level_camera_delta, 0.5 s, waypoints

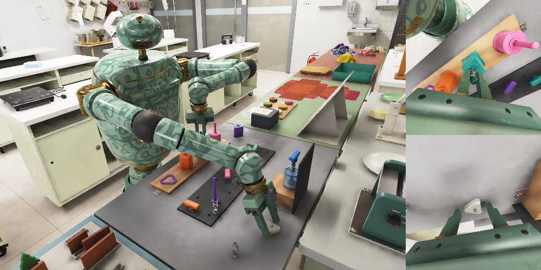R 171 595 556, 34 91 -26, 61 0 79, 58. L -33 508 977, 0 100 0, 100 0 10, 15. Base. Camera 616, -2 46 89, 100 5 0

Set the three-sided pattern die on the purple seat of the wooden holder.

R499500500500500500475 L500500500500500500514 B500500500
